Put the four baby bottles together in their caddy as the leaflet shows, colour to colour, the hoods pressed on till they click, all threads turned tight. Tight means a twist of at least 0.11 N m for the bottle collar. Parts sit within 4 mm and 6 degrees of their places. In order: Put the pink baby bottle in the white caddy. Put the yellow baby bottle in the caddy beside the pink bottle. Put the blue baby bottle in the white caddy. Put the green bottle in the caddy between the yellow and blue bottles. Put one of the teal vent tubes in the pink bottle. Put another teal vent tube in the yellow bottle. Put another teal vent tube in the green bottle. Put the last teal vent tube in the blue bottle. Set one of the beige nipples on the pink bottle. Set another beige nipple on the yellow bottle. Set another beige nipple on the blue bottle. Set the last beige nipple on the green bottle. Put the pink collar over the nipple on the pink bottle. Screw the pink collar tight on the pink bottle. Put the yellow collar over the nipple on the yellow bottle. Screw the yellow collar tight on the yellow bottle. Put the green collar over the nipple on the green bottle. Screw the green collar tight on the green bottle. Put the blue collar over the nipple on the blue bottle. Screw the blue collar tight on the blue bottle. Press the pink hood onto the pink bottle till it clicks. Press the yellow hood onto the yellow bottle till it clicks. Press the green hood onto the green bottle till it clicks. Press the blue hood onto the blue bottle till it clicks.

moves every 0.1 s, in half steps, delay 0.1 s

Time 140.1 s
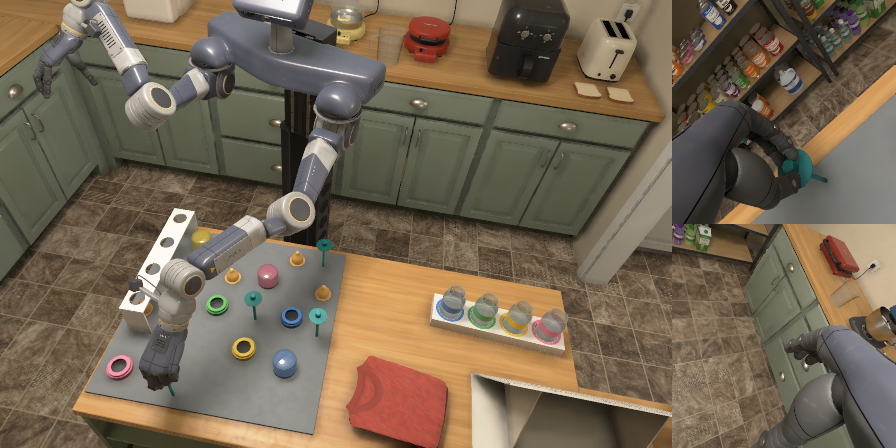C547 R340675524500600500418500442096t515488623i521606624m504606625r487607622l472604602e401669500 L426747365500600500534500594010t515466624i524442626m506441626r490460566l478461559e490702448

Lt500501500i500501499m500505500
Lm500506500
L505498502t501492498i499505498m500501499
L509486504t501485496i498510498m500502498r500500497l501500498
L518474504500498500500t501484496m500503497
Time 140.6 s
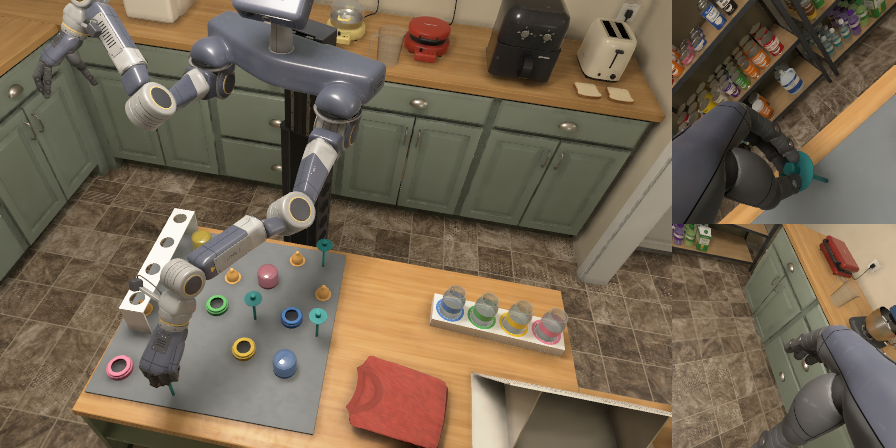C547 R340675524500600500418500442096t515488623i521606624m504606625r487607622l472604602e401669500 L427746365500600500533500594007t515468625i524445626m506447626r490460566l478461559e490702448

L549466503498494499500t502486496i498510497m500505497r500500497l501500497
L582468504500492500500r500500497
L606472504500490500500i497510496m500506497r500500497l501500498e590522486
L617474503500488500500t503485495i497511496r500500497l500500498e594518492
L624476504502486501500t503483494m499507496r500500497l500500498
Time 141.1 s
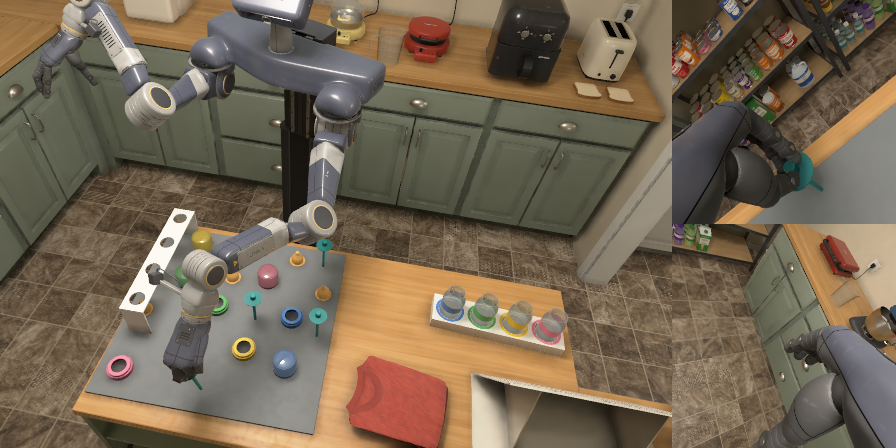C547 R340675524500600500418500442096t515488623i521606624m504606625r487607622l472604602e401669500 L443739366500600499528501596005t514466625i525447626m506446625r490460561l479461556e506707445

L624476504502484501500t503482493i497512495l500499498
L622476503500484500500t503483494i496512495r500499498l500499498
L622478503500484500500t504483494r500499498l500499498
L622478503503484499500e570502516
L622478503503484499500e565496516
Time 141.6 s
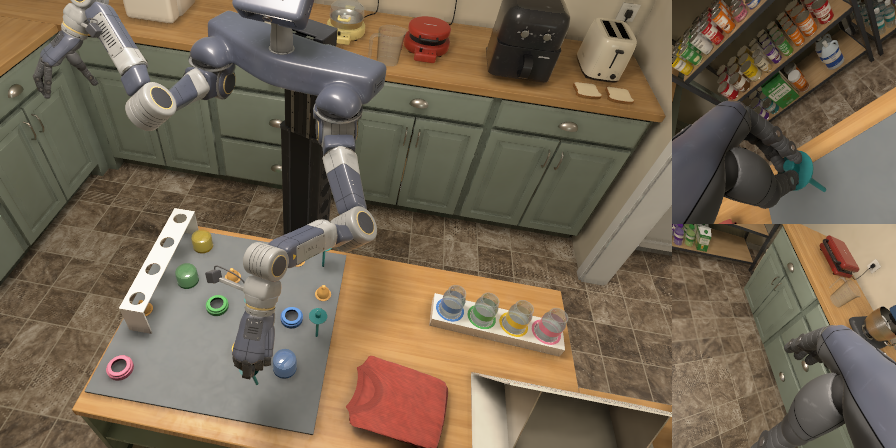C547 R340675524500600500418500442096t515488623i521606624m504606625r487607622l472604602e401669500 L480732366499600499512501599003t514464624i525447626m506446624r490460557l478460552e533712448

L622476503500484500500t505486496m500505498r500499499l500499499e558500518
L621476505500484500500t505489497i496511496m500504499e555498519
L619476504501484498500r500498499
L619476504501484498500t504488496
L619478504500482500500t504487496i496512495m500503498
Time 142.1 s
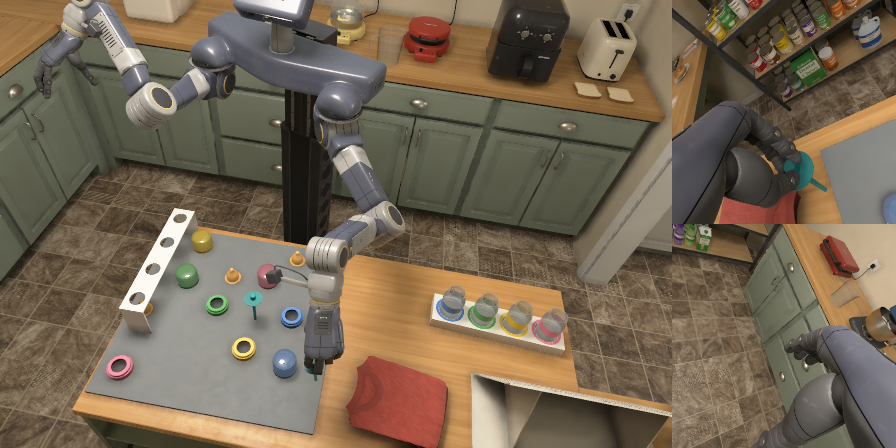C547 R340675524500600500418500442096t515488623i521606624m504606625r487607622l472604602e401669500 L510727366500600499498501600004t514465624i525447626m506447625r490458556l478459551e546712453

L622476503500482500500
L620476502500484500500r499499500e540480518
L619476504500484500500t505486496i496512495e538476517
L619478504500484500500i496513495e533476515
L619476504500486500500t505486495e529472513
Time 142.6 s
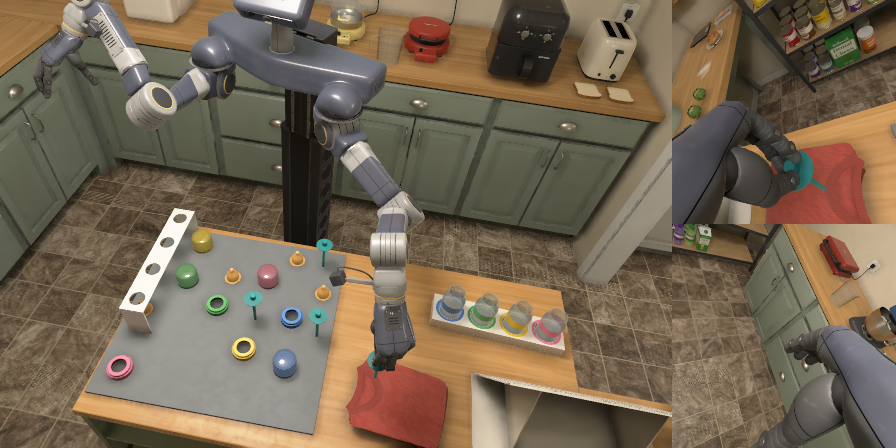C547 R340675524500600500418500442096t515488623i521606624m504606625r487607622l472604602e401669500 L544721367499600500482500598004t514465624i525447626m506447625r490457556l478458551e558708458

L619476504499486497500t505485494i495514494
L617478505499486497500t505484494m500504498
L608484505500488500500t505483494i495515493
L595490504498490499500
L566498504498492499500
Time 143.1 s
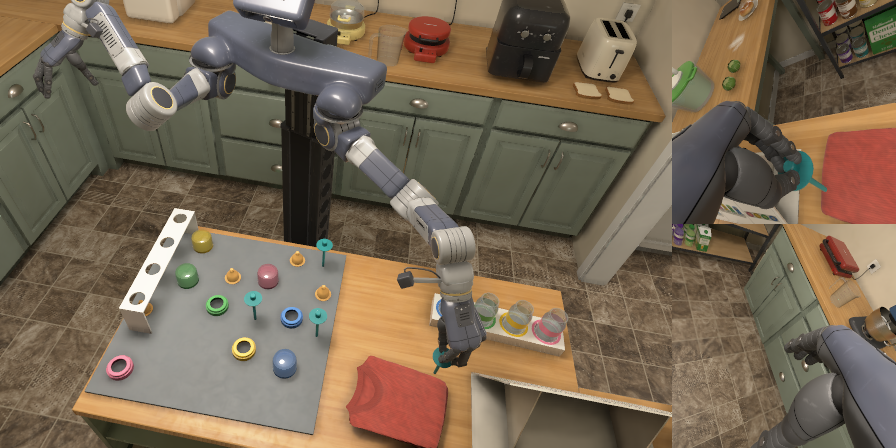C547 R340675524500600500418500442096t515488623i521606624m504606625r487607622l472604602e401669500 L579716367499600500468500595002t514465624i527449626m506447624r490457556l478458551e565699462

L540502503t507483494i493513494
L519500502499498497500
Lt503484495i495508497m500506497
hold
hold
